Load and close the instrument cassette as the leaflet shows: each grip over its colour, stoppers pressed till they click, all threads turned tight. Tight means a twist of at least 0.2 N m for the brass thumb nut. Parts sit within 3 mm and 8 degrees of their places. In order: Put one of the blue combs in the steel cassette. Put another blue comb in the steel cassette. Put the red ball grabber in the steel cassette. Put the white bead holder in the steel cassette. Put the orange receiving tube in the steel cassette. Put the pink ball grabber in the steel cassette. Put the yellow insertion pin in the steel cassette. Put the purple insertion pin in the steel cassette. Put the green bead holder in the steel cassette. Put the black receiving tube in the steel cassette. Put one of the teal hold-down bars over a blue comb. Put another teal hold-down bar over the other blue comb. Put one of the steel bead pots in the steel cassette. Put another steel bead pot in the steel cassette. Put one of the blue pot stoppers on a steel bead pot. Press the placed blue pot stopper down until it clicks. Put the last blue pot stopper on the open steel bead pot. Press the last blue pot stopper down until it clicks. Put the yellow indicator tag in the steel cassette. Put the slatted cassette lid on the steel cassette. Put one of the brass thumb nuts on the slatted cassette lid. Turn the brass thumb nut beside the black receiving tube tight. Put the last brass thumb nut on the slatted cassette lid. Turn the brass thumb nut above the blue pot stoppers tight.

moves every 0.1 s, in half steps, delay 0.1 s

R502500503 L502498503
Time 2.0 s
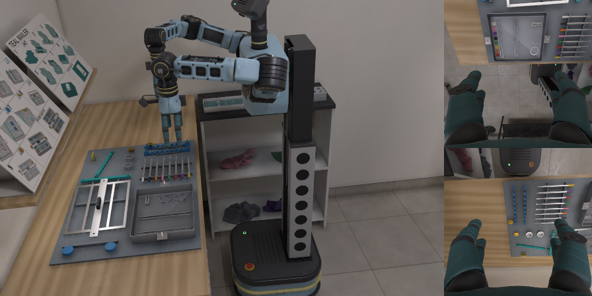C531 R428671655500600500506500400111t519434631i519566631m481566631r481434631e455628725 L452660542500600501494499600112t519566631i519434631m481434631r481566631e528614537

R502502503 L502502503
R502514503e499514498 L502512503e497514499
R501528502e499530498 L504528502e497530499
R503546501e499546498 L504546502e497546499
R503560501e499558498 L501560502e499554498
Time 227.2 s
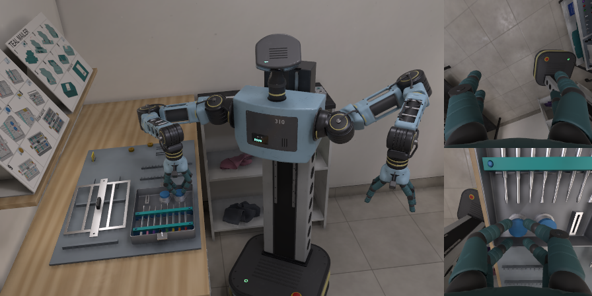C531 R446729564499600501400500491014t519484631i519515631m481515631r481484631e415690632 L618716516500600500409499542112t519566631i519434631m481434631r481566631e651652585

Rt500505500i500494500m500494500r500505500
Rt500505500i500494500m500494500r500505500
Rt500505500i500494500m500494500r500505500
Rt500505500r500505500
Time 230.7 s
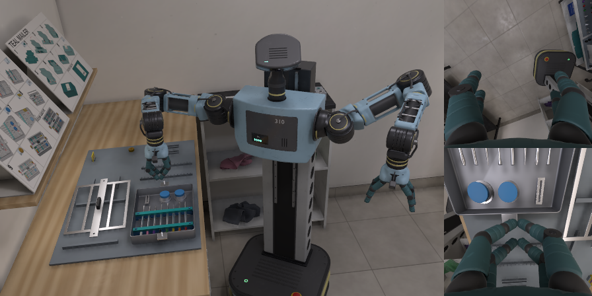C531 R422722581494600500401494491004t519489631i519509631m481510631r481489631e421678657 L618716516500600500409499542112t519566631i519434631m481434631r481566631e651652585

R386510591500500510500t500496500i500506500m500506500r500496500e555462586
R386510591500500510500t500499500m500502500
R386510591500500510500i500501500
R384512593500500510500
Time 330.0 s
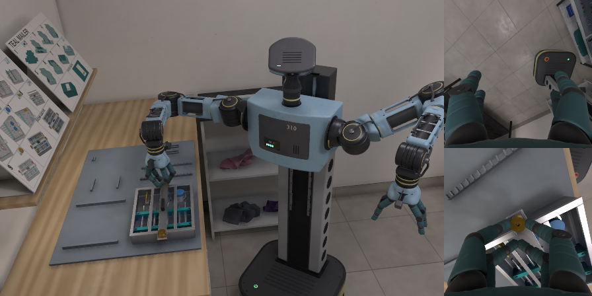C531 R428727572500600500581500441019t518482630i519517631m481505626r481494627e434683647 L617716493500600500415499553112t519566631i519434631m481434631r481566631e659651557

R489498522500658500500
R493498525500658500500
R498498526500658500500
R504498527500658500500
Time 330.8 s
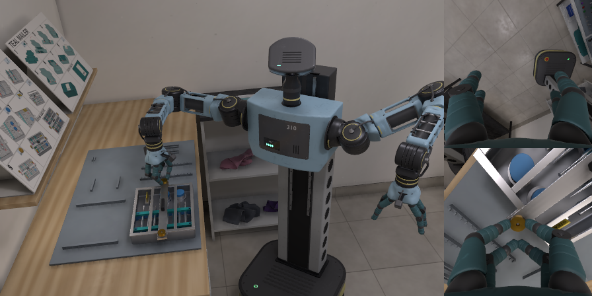C531 R428727579500600500428500430019t518482630i519517631m481505626r481494627e438681654 L617716493500600500415500553112t519566631i519434631m481434631r481566631e659651557

R524498513500658500500
R526498506500658500500
R526498502502660499500
R525498495500660500500
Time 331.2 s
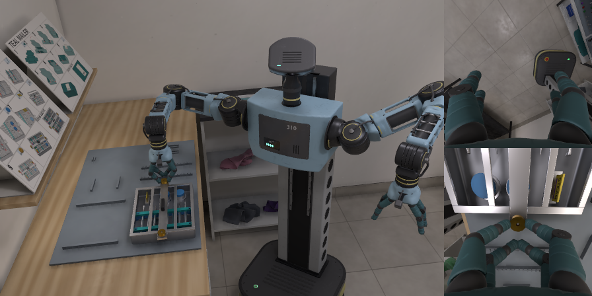C531 R431727580500600500400500510019t518482630i519517631m481505626r481494627e439680656 L617716493500600500415500553112t519566631i519434631m481434631r481566631e659651557

R523498491500660500500
R520498486500654500500
R516498484499644498500
R511498488499614498500
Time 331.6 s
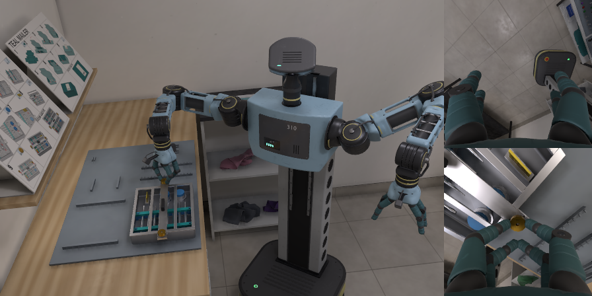C531 R434727578500600500442500581019t518482630i519517631m481505626r481494627e437681654 L617716493500600500415500553112t519566631i519434631m481434631r481566631e659651557

R507498493500572500500t501515495i499475489
hold
hold
hold
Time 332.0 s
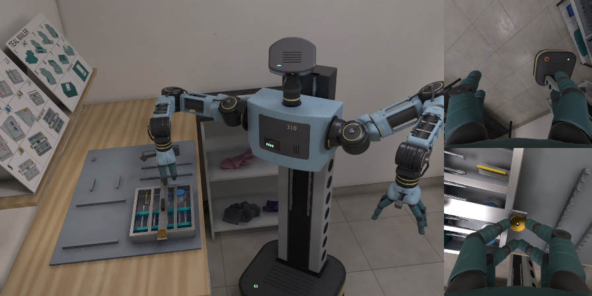C531 R435727577500600500469500595019t519482630i519517631m481505626r481494627e437681653 L617716493500600500415500553112t519566631i519434631m481434631r481566631e659651557

hold
R499498503498490501500t500511496i500482492m500492496r500508496
R499498506498474501500t500504499i500494498m500497499r500503499
R495498511498432501500t500499500i500501500m500501500r500499500
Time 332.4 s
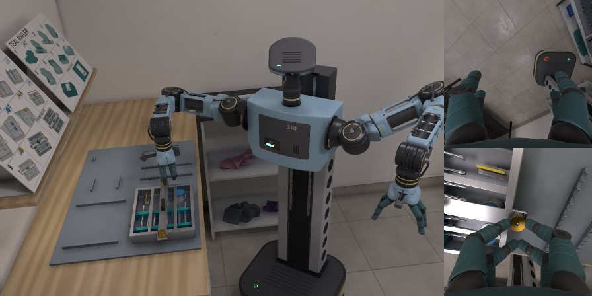C531 R435727577500600500465500594019t519482630i519517631m481506627r481494627e437681653 L617716493500600500415500553112t519566631i519434631m481434631r481566631e659651557

R490496514500392500500t500497500i500503500m500503500r500497500
R484496516500360500500t500496500i500504500m500504500r500496500
R481496515500346500500
R479496512500340500500t500499500m500504501r500496501
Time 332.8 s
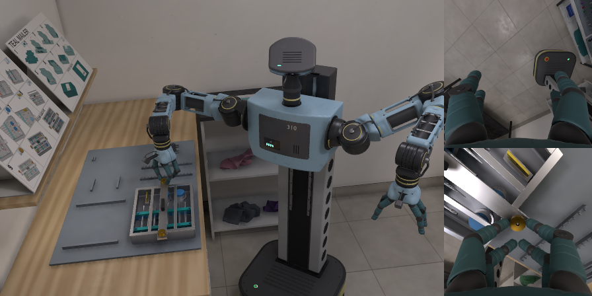C531 R433727579500600500415500553027t519478631i519521631m481509627r481490627e438680655 L617716493500600500415500553112t519566631i519434631m481434631r481566631e659651557

R479498508500338500500m500509502r500492502
R478498500500336500500i500501500m500510503r500490503
R478500496500336500500m500510503r500491503
R479500490500338500500t499499500r500494502
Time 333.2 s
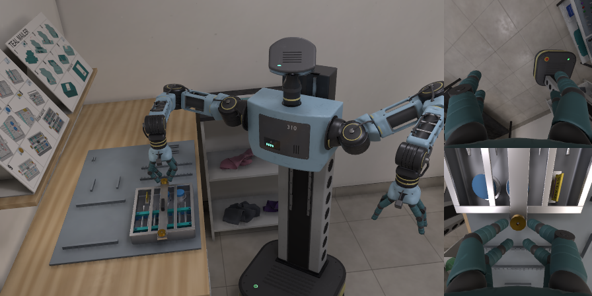C531 R429726580500600500405500467028t519478631i519522631m481518630r481481630e438680655 L617716493500600500415499553112t519566631i519434631m481434631r481566631e659651557

R481500486500338500500m500504501r500496501
R487498482500338500500
R491498480500338500500
R497498478500338500500
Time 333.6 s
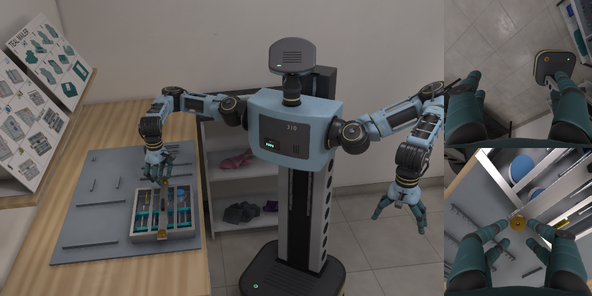C531 R427726577501600500466500406029t518477631i519523631m481522631r481478631e436682652 L617716493500600500415500553112t519566631i519434631m481434631r481566631e659651557

R501500477500338500500
R507500478500336500500
R511500480500336500500
R515500483498338501500
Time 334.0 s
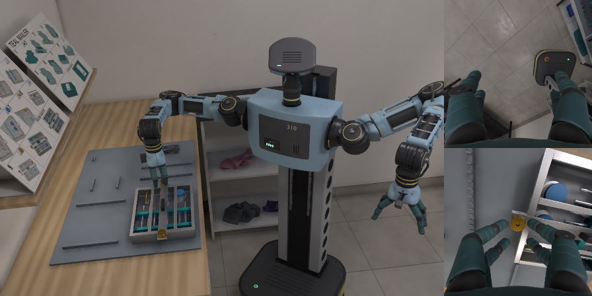C531 R427726574500600501542500409030t518477631i519523631m481522631r481478631e435683649 L617716493500600500415500553112t519566631i519434631m481434631r481566631e659651557

R520498486497338499500
R523498491500338500500
R525498497500338500500
R526500502500338500500
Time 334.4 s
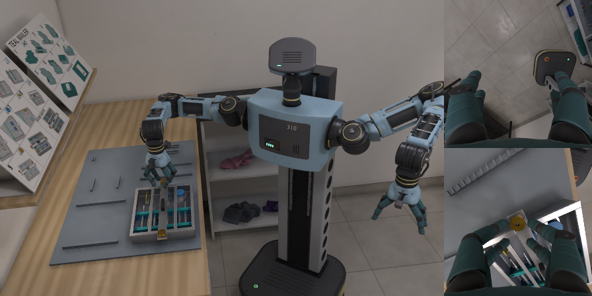C531 R430726571500600500599500487030t518477631i519523631m481522631r481478631e434685646 L617716493500600500415500553112t519566631i519434631m481434631r481566631e659651557

R523500506500338500500
R522500511500338500500
R520500515500338500500
R515502519500348500500
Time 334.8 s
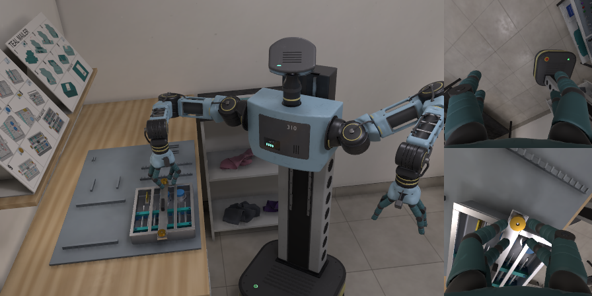C531 R433727572500600500580500560030t518477631i519523631m481522631r481478631e434685647 L617716493500600500415500553112t519566631i519434631m481434631r481566631e659651557

R511502519499364498500t500504500i500495500m500496500r500504500
R509502516499400498500
R505500511499440498500t500504500i500495500r500504500
R502500506500472500500t500504500i500495500m500496500r500504500
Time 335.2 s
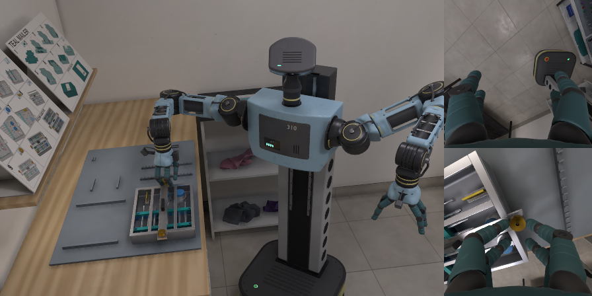C531 R435727575500600500522500597023t518480631i519519631m481519631r481481631e435683650 L617716493500600500415499553112t519566631i519434631m481434631r481566631e659651557

Rt501500500i500499500m500500501r500501500
Rt500505498i500490496m500492497r500508497
Rt500511495i500482492m500484493r500516493
Rt500515494i500476489m500478490r500521490
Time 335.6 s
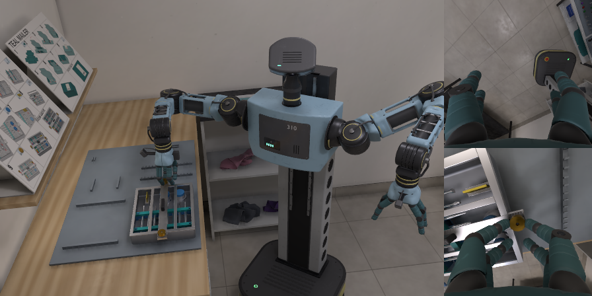C531 R435727575500600500515500599020t519481630i519517631m481515630r481486630e436683651 L617716493500600500415499553112t519566631i519434631m481434631r481566631e659651557

Rm500484493
R500498500498514501500t500515494i500476489r500511495
R498498494498542501500
R496498491500580500500t500515495
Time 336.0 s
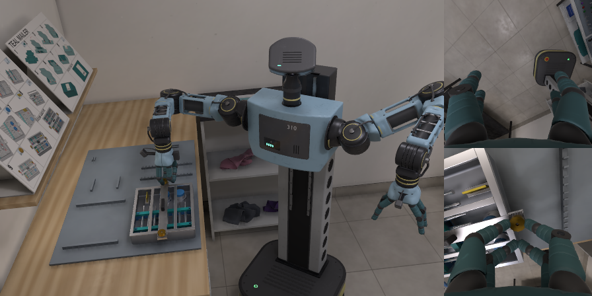C531 R435727575500600500522500598018t518482630i519516630m481506626r481494626e436683651 L617716493500600500415500553112t519566631i519434631m481434631r481566631e659651557

R493498486500614500500
R489498484500638500500
R483498485500652500500
R480498489500656500500
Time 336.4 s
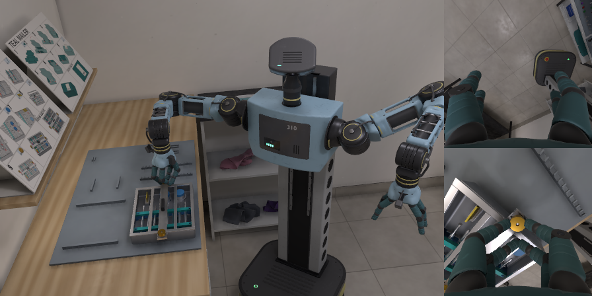C531 R434727573500600500571500570018t518482630i519517631m481506627r481494626e435684648 L617716493500600500415499553112t519566631i519434631m481434631r481566631e659651557

R477498494500658500500
R477498499501658502500
R476498504501658502500
R478498510500658500500
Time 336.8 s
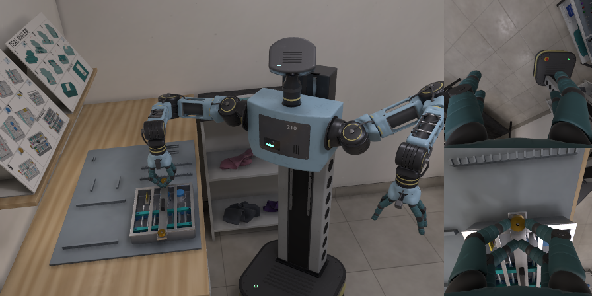C531 R430727571500600500598500481018t518483630i519517631m481506627r481494626e434686646 L617716493500600500415499553112t519566631i519434631m481434631r481566631e659651557

R481498515500658500500
R484498519500658500500
R489498522502658499500
R493498525500658500500
